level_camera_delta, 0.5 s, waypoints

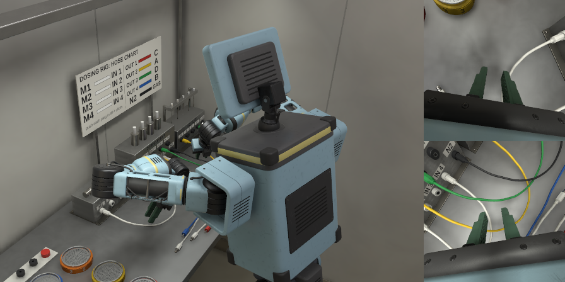R 2 1083 1679, -14 86 49, 96 0 27, 27. L -180 1125 1316, -45 87 -21, -43 0 90, 27. Base. Camera 1218, 2 51 86, 100 -4 0

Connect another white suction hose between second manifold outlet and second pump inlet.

R630552556500567501500 L588519462500440500500 B500500500
